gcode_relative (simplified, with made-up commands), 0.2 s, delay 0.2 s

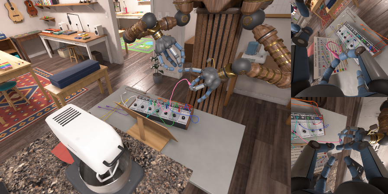R 586 -35 493, -9 56 -82, 61 68 40, 52, tips 0 -36 179, 36 0 179, 0 36 179, -36 0 178. L 571 55 361, 12 -81 -57, -99 -14 0, 3, tips 0 11 163, 115 0 177, 0 -11 163, -115 0 177. Base. Camera 1343 325 879, -62 -51 -59, -58 81 -9

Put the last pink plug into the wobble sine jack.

T1 G91 G1 X-3.6 Y21.7 Z-30.9 A0.0 B0.0 C0.0 S52.7
T2 G91 G1 X0.0 Y0.0 Z0.0 A0.0 B0.0 C0.0 S0.0
